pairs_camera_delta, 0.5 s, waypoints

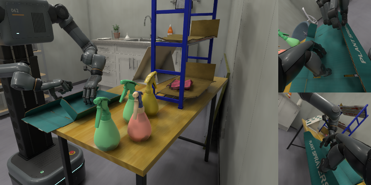R -385 14 1038, 49 70 52, 75 -64 17, 27, tips 16 17 107, 27 78 109, 6 44 75, -13 40 66. L -262 40 1069, 2 94 33, 23 -33 91, 54, tips 17 -11 123, 27 -84 124, 6 -80 124, -16 -82 121. Base. Camera 413, -1 -94 -34

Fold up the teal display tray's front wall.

R: position x=+12 y=+13 z=-6 rotation rx=-0.1 ry=-0.1 rz=+0.0 grip=+1 thumb thumb_x=-2 thumb_y=-2 thumb_z=+0 index index_x=+0 index_y=+1 index_z=+1 middle middle_x=+0 middle_y=+0 middle_z=+0 ring ring_x=+0 ring_y=+0 ring_z=+0 | L: position x=-1 y=+17 z=+11 rotation rx=+0.9 ry=-0.1 rz=+0.5 grip=-16 thumb thumb_x=+0 thumb_y=-6 thumb_z=+0 index index_x=+0 index_y=+4 index_z=+0 middle middle_x=+0 middle_y=+0 middle_z=+0 ring ring_x=+0 ring_y=+0 ring_z=+0 | base forward=+0 left=+0 turn_left=+0.0
